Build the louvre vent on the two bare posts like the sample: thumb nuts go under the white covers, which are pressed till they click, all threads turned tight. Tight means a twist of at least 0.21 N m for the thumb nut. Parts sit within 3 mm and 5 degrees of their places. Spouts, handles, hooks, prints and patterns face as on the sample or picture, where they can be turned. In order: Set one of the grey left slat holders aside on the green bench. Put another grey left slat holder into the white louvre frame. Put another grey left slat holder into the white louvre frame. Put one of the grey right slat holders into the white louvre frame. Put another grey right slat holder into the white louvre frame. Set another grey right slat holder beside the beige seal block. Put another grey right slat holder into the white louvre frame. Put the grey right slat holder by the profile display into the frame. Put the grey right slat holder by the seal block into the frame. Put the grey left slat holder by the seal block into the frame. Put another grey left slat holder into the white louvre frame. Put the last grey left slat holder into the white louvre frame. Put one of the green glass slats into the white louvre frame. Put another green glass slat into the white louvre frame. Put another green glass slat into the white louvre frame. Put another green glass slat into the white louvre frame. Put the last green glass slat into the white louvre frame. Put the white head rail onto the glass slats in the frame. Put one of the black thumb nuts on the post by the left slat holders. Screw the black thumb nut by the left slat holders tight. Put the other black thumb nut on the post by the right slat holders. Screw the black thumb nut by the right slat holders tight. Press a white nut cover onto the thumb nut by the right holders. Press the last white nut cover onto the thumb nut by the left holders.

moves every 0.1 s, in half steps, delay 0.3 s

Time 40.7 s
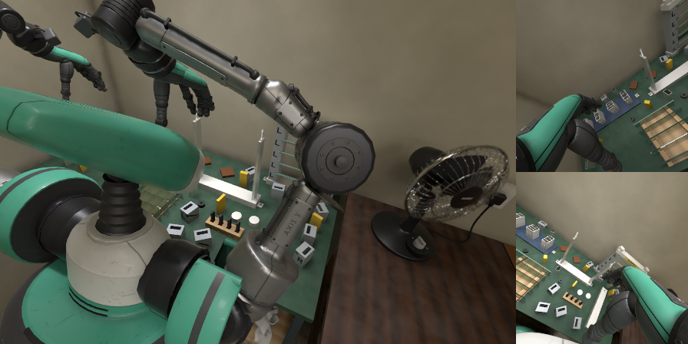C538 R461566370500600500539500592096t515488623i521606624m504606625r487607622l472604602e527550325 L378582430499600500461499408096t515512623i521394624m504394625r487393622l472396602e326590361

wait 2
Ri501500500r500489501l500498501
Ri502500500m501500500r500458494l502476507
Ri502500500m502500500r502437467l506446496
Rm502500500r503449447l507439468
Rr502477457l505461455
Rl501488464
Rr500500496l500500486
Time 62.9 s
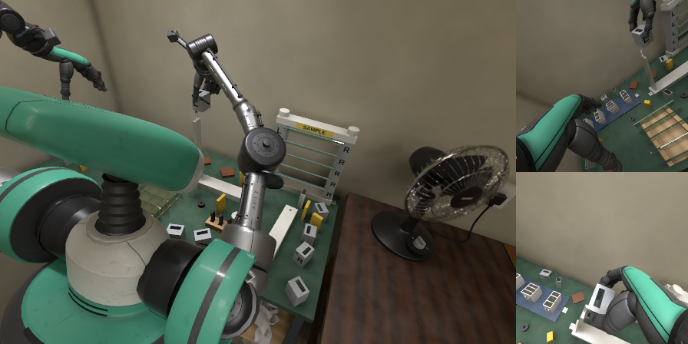C538 R454586457468594513540501592046t515517625i524578625m507578625r490543556l478541551e504579364 L377582430499600500461499408096t515512623i521394624m504394625r487393622l472396602e326590361

R501542498e524500497
R499528498e516500497
R499522498e509504501
R499518498e508504500
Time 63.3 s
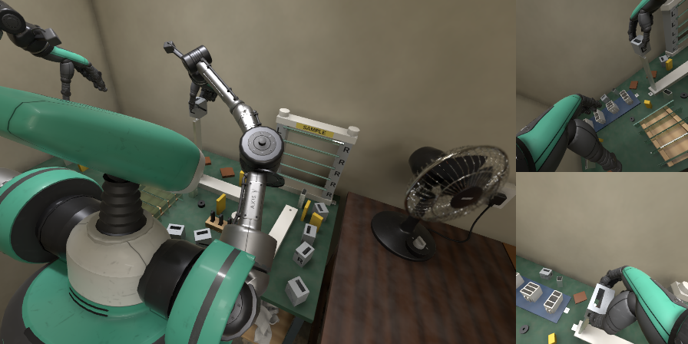C538 R453595458468594514541500591046t515517625i524578625m507578625r490543556l478541551e507579364 L378582430499600500461499408096t515512623i521394624m504394625r487393622l472396602e326590361

R502512501
hold
hold
R500530500
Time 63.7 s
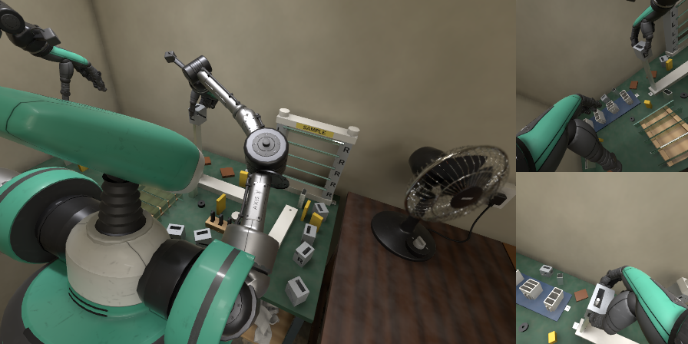C538 R452600458467593514541500591046t515517625i524577625m507578625r490543556l478541551e509579364 L378582430499600500461499408096t515512623i521394624m504394625r487393622l472396602e326590361

R502564499
R502586501
R502590501
R502594499e519528507
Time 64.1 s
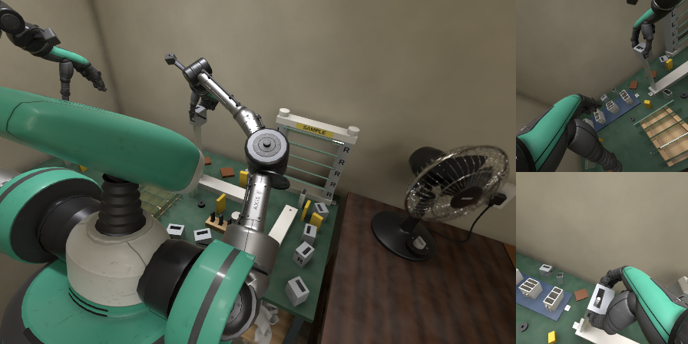C538 R452603458467593514541500591046t515517625i524577625m507577625r490543556l478541551e510580364 L377582429499600500461499408096t515512623i521394624m504394625r487393622l472396602e326590361

R502596499
R502596499
R502598501
R502596501e505538509
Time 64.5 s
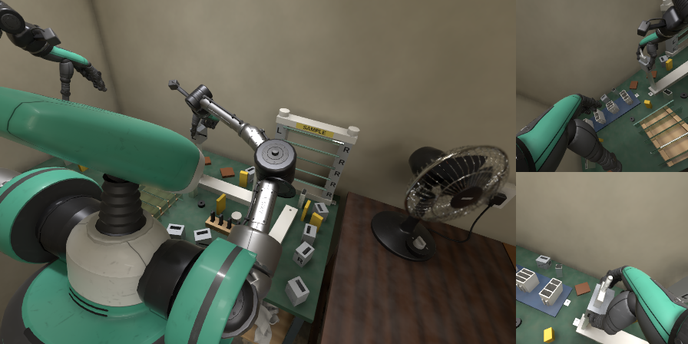C538 R452622458467593514541500591046t515516625i524577625m507577625r490543556l478541551e516587365 L378582430499600500461499408096t515512623i521394624m504394625r487393622l472396602e326590361

R502594499e502534508
R502594499e500540508
R502594499e498540507
R502578499e495534506
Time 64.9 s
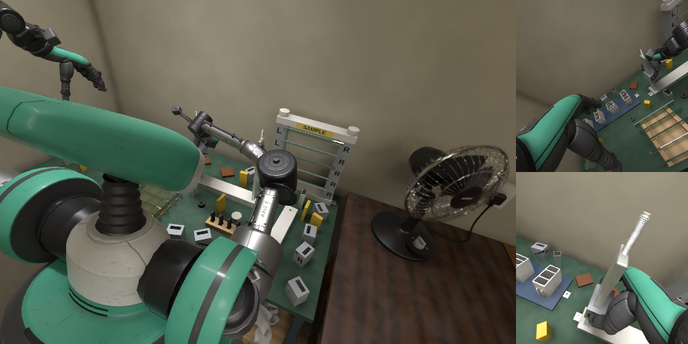C538 R452643458467593514541500591046t515516625i524577625m507577625r490543556l478541551e518595367 L378582430499600500461499408096t515512623i521394624m504394625r487393622l472396602e326590361

R502560499e494526506
R502540499
R502524499
R502508499
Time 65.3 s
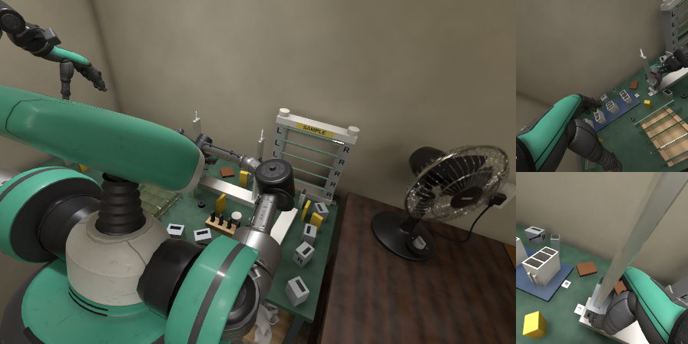C538 R453662459467593514541500591046t515516625i524577625m507577625r490543556l478541551e518603368 L378582430499600500461499408096t515512623i521394624m504394625r487393622l472396602e326590361

hold
hold
hold
Lr500502500
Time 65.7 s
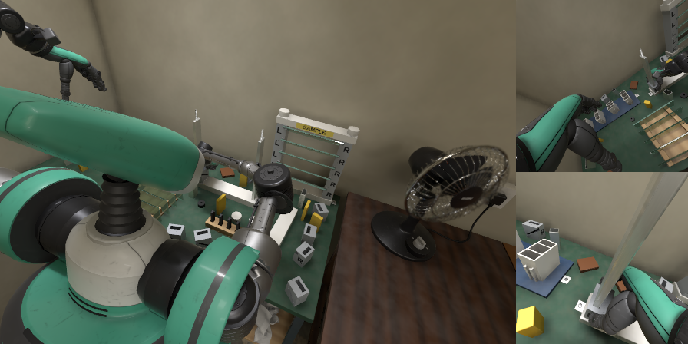C538 R453667458467593515541500591046t516516625i524577625m507577625r490543556l478541551e518606369 L378582429499600500461500408096t515512623i521394624m504394625r487393622l472396602e326590361

Li501500500m501500500r500520501l501508504
Li502500500m502500500r501551487l503537506
Li502500500r502562458l507561486
Lr502542447l506553460
Lr502515462l505527456
